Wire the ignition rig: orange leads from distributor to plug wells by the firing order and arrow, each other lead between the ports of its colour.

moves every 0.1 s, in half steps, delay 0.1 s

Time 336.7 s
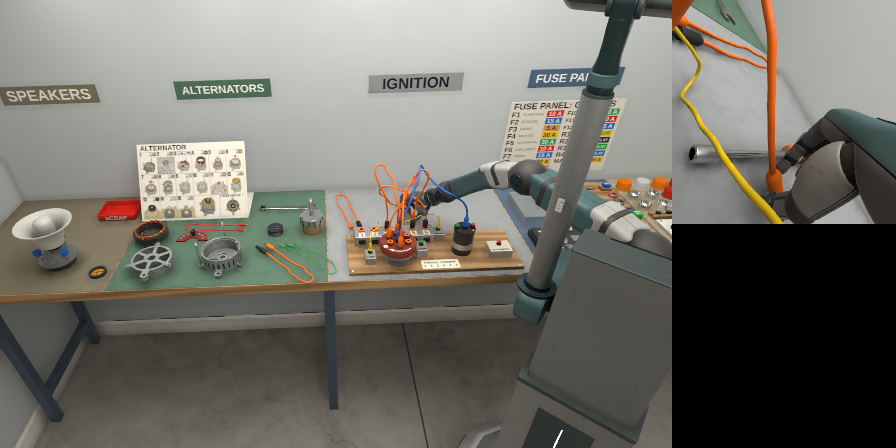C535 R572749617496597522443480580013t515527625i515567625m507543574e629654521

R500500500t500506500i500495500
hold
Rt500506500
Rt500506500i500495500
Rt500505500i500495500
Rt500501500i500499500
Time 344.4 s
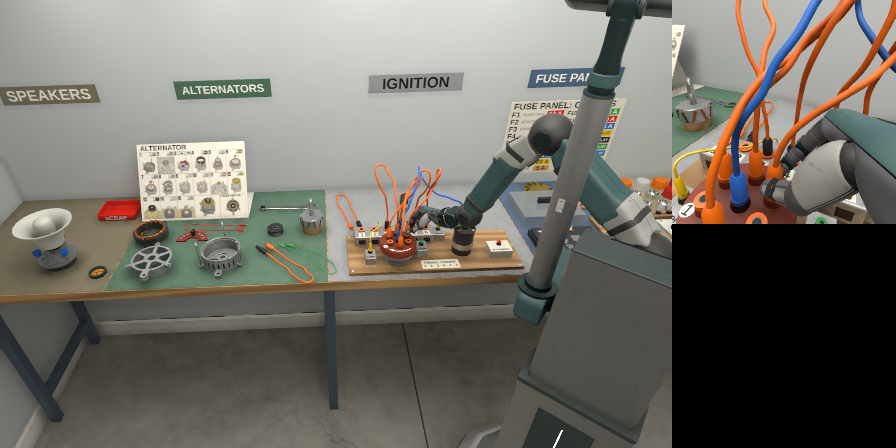C535 R559724559436576503493490599000t519537624i515561625m507544563e625612498

R501500498t500508497i502491497
R500500500t500499500i500501500
R498498499t500497500i500503500
R498492499503496495500t500496500i499504500
R497484501504494491500
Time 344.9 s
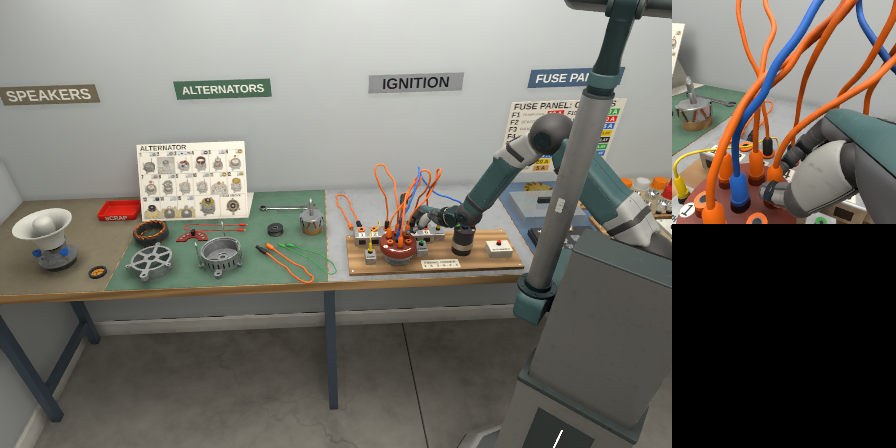C535 R559724559436577502493491599005t519534624i515564626m507544563e626611498

R495478502504492491500i500502500
R495478502504492491500t498497500i500499500m500501504
R497484501t497497500i500499500m500499504
R500494500m500499505
Rt497499500
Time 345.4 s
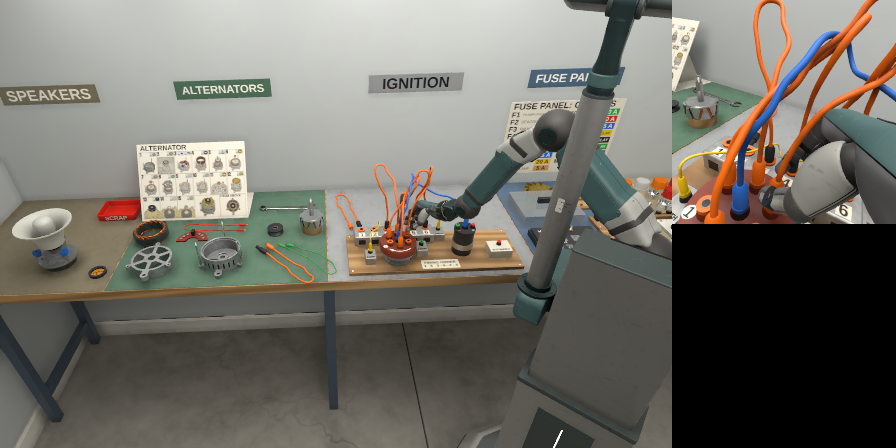C535 R558720560442581502487488598009t517530624i515565626m507544566e627608496

Rt498499500m499500502
R502498501t499504501i501494500m499500507
R504498502t500504500
R505498504501500498500t500504500i501494500
Rt500505500i501494500
R504498502t499500500i500494500
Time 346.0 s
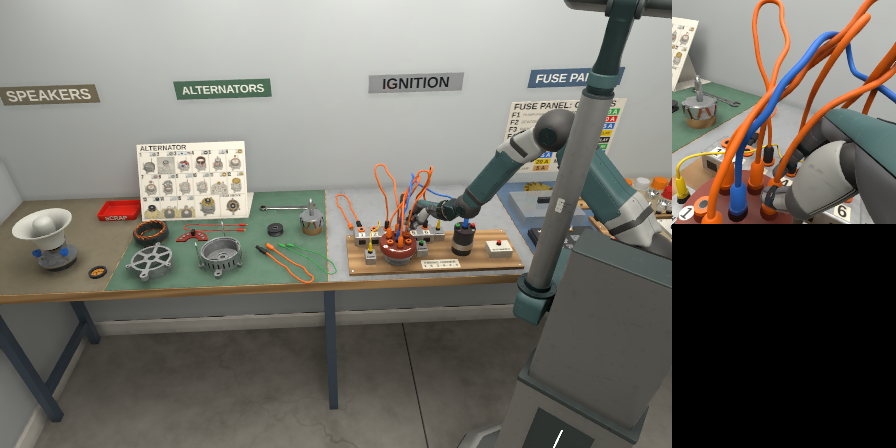C535 R558720560442582502487488598004t516532625i516559626m506543574e627608496

Rt500507498i501492498
R502500501t502523492i504477491m500500497
Rt504537483i507466481
Rt505543477i509460474m500500497
R501506498t505543475i509459472m500500497
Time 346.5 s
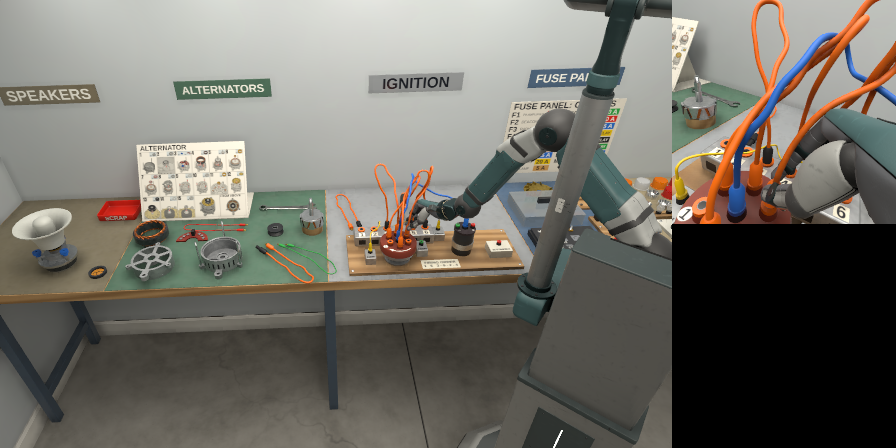C535 R559720560442582502487488598000t516535624i516555626m506543572e627608496

R502510496m500500497
R502516496500500500500t505542476i509459472m500500497
R502520496t505542476m500500497
R503524495
R502528496i509458472m500500497
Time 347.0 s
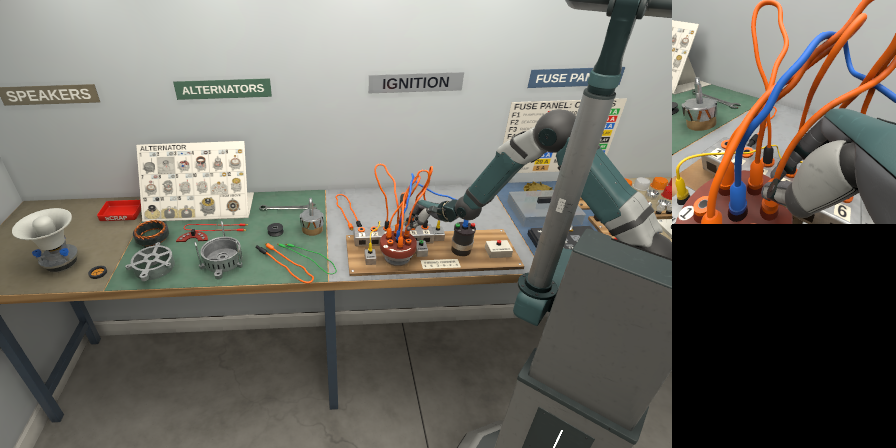C535 R559720560441581503487487598000t517536624i517556626m506544568e627609496

R504532495
R507530495m500500497
R509530491
R507530490
R504530491m500501498
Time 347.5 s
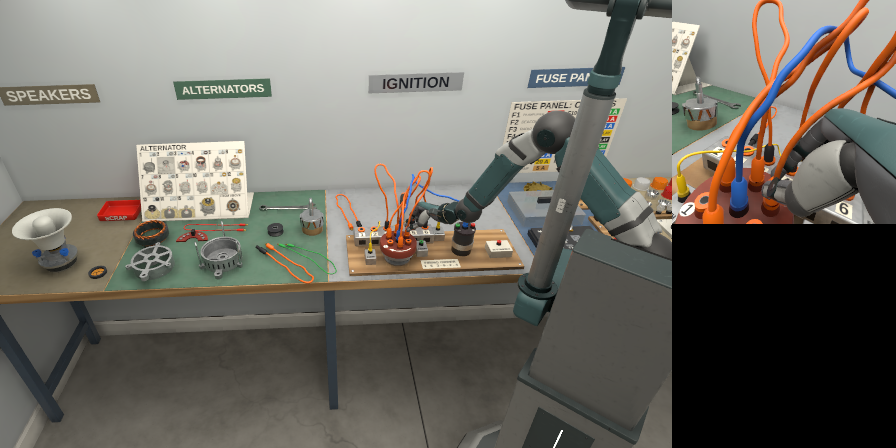C535 R559721559440580504487486598000t518538624i517557626m506544564e626610497

hold
R505528494
R504528495
hold
hold
R503514499t503537479i507459475m500500501
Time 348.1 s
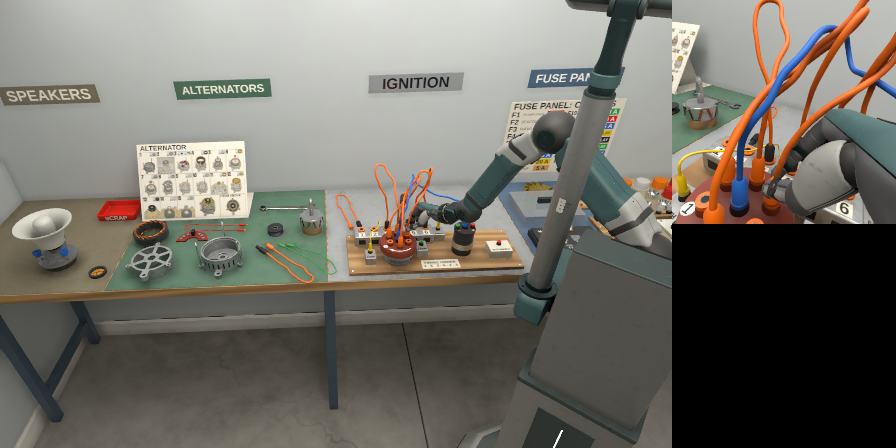C535 R558721559440580504487486598000t518538624i517558626m506545563e626610497

R502502501t500520491i503477489m500498503
R502500501t498498499i499500498m500498507
Rt498490500i498509499m500499510
Rt498490500i498510499m500501509
Rt498491501i498510500m500502504
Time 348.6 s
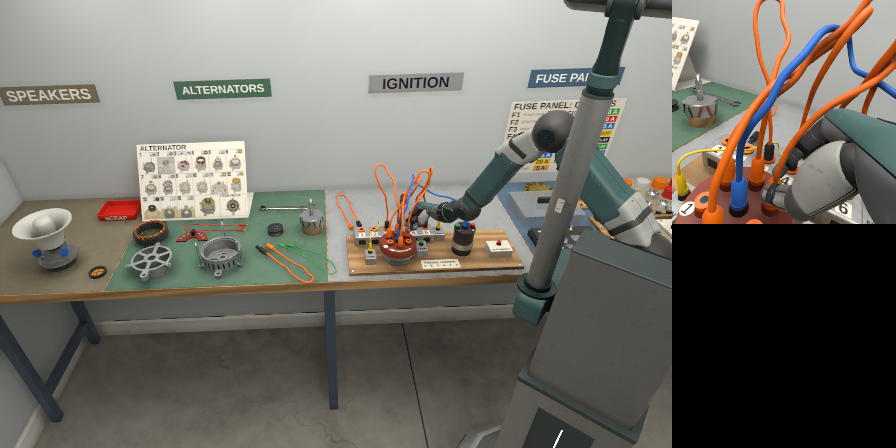C535 R559721560442581502487488598005t516532624i516561625m506543571e627609496

Rt499496501i498507500m500501502
Rt499500500
R503496499t500502500
R514488498i499500500
R528480498500504500500i499499500
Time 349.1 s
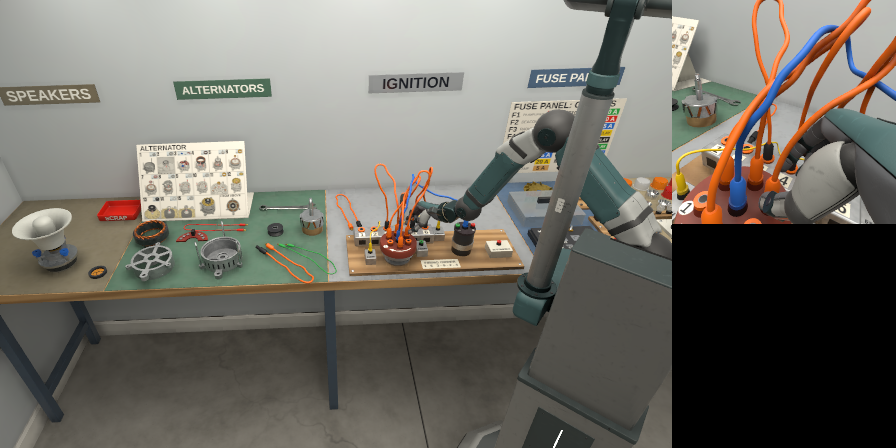C535 R559721559442581502487488598015t515527624i514570625m506544574e627609496

R537474498500504500500i500498500
R540470491500504500500i500497500
R540458464498504504500
R537444433495504506500i500498500
R533430414491502509500
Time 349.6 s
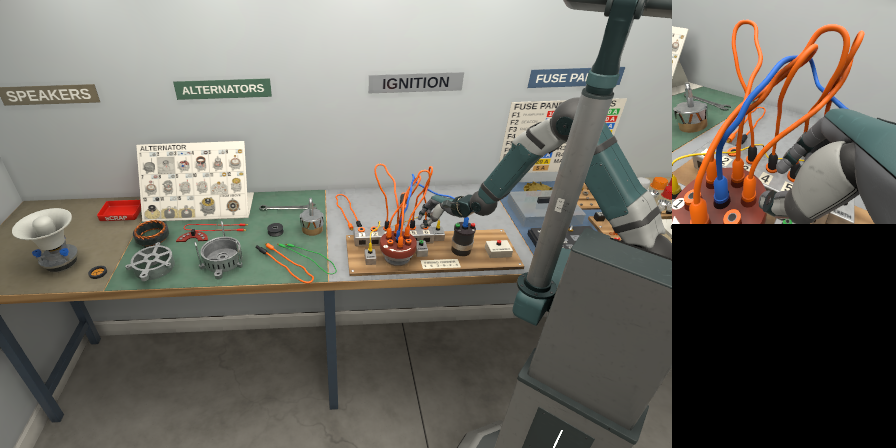C535 R569711554440580504491488599013t515528624i515567625m506544574e634600491

R528422405489502510500
R525418403487500509500i500499500
R525418403488500507500
R525420408489498508500
R520426417489498508500
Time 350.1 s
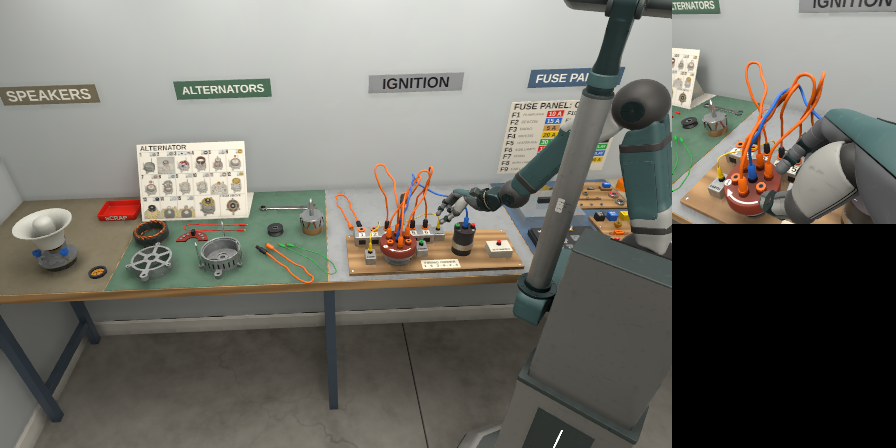C535 R578690529434575497493497600013t515528624i515566625m506544574e651583468

R512456448
hold
R495500497
hold
hold
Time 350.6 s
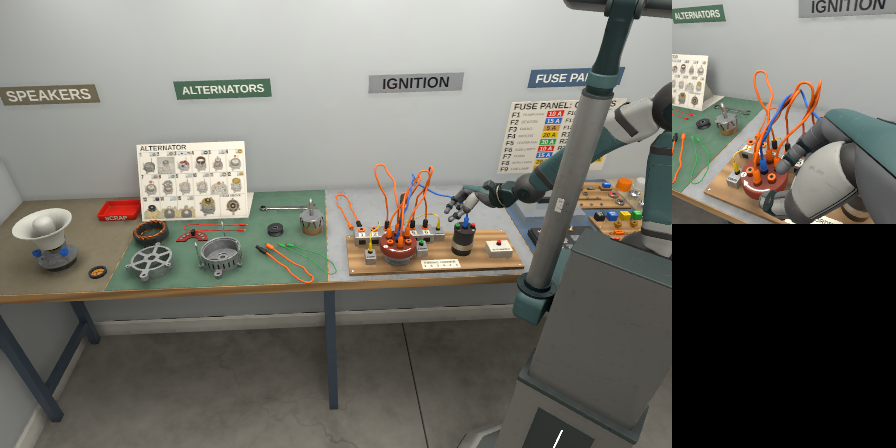C535 R580682520432573494492501600012t515528624i515566625m506544574e662579455

hold
hold
R498498499
hold
hold
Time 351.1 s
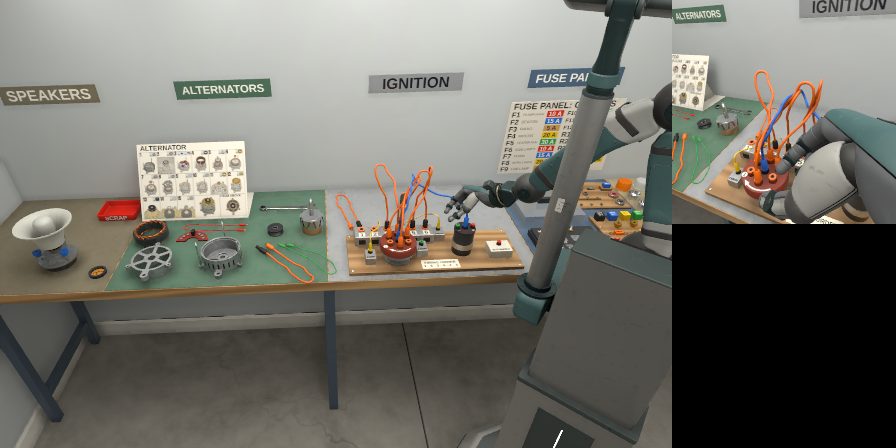C535 R580681520432573494492501600012t515528624i515566625m506544574e662578455

hold
B500500499
B498500493
B494500481
R500500500 B489500467
R500500500 B484501454
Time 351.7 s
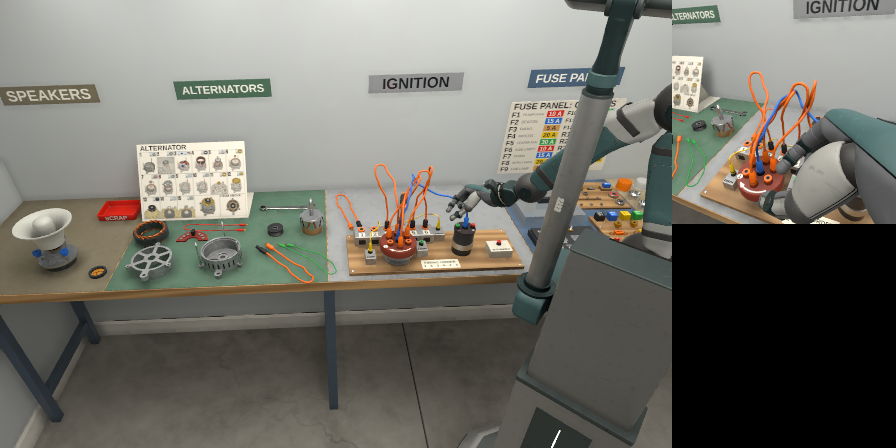C535 R582681522432573496496501600012t515528624i515566625m506544574e662578454

B481501444
R502500501 B479501437
B477501431
B475502427
B475502425
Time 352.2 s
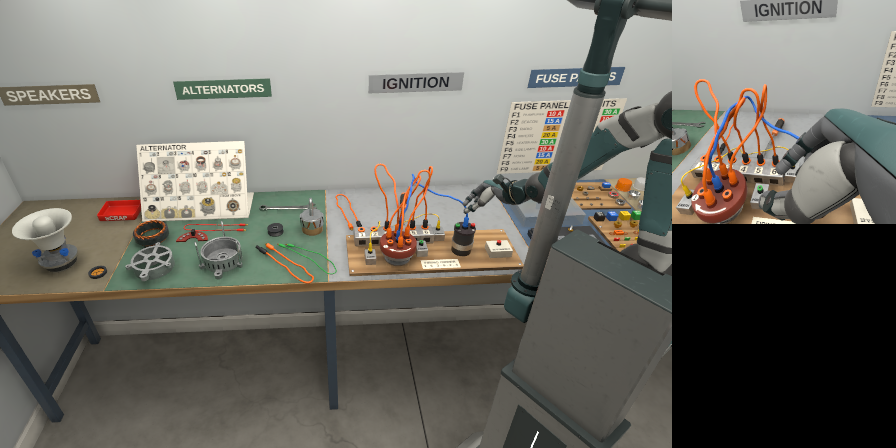C535 R596682530433573513519501598012t515528624i515566625m506544574e658578446

B475502428
B477501434
B479501440
B483501448
B486501459
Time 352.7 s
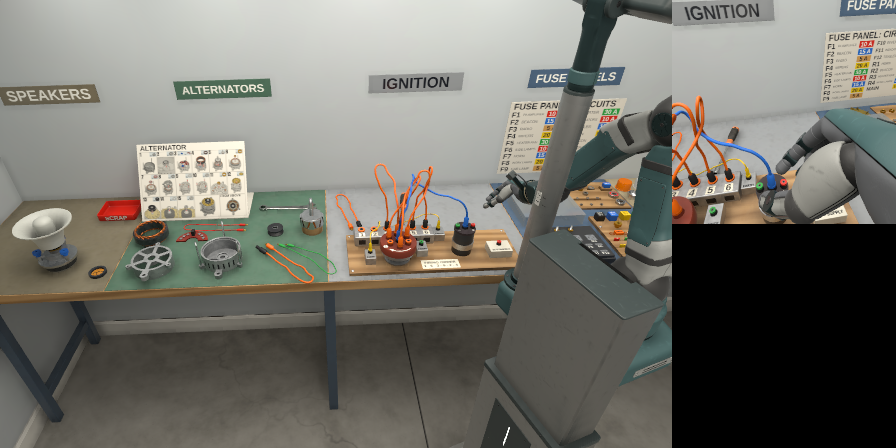C535 R613682535438573529544501590012t515528624i515566625m506544574e652578438

B491501472
R500500500 B495500485
R498500499 B497500495
B495500498
B490500496
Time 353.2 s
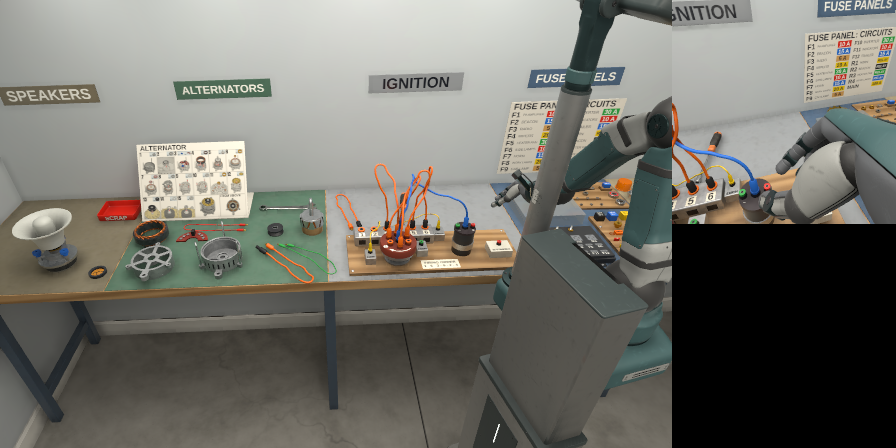C535 R618682536441573534550501586012t515528624i515566625m506544574e649578435

B485500492
B479501489
B474501486
B469501486
B464501484
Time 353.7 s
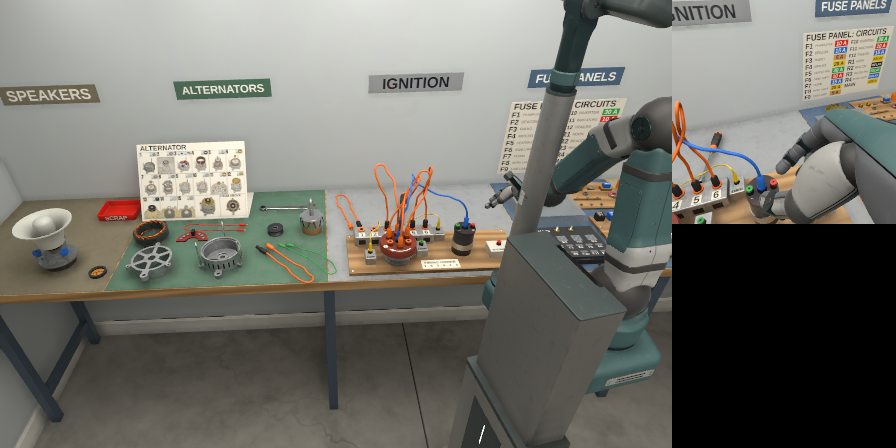C535 R612682534442573536554501584012t515528624i515566625m506544574e640578433

B459501481
R500498500 B455501478
B451501475
B447502473
B443502471
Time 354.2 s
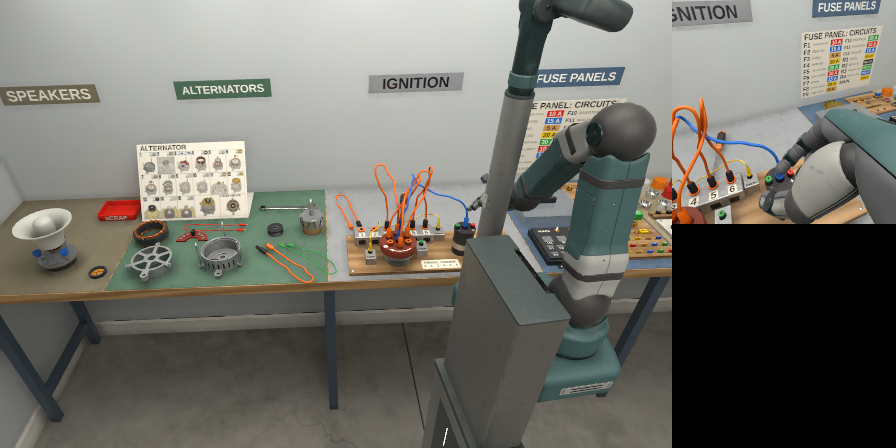C535 R598681530445573541561501579012t515528624i515566625m506544574e619578427

B440502471
B437502469
B435502467
B433502466
B431502465
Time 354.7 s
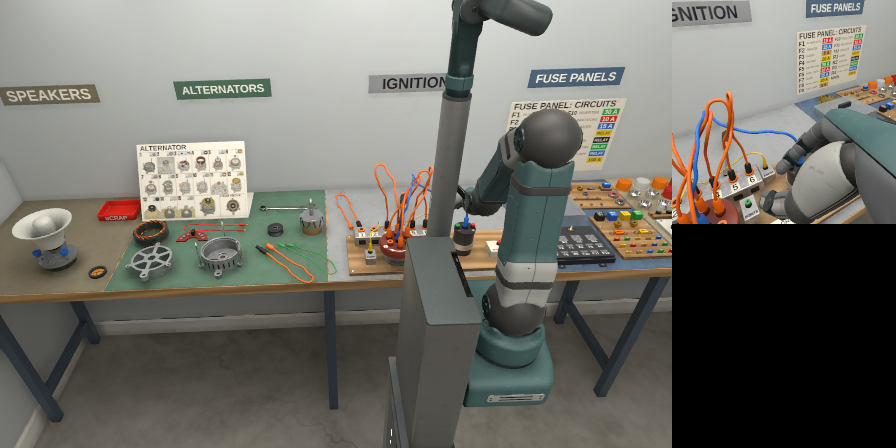C535 R578681527451573548570501571012t515528624i515566625m506544574e586578423

B429503464
B428503463
B427503464
B427503464
B427503464
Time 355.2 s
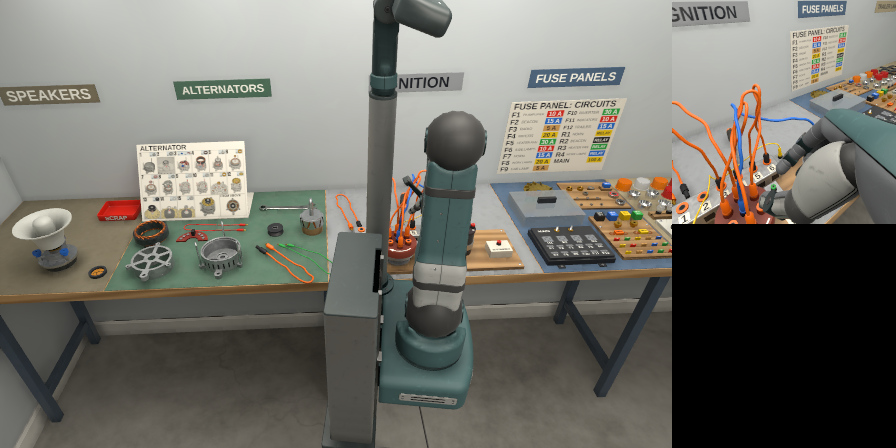C535 R555681527458573554580501560012t515528624i515566625m506544574e549578422

B428503464
B429503465
B430502465
B431502467
B433502466
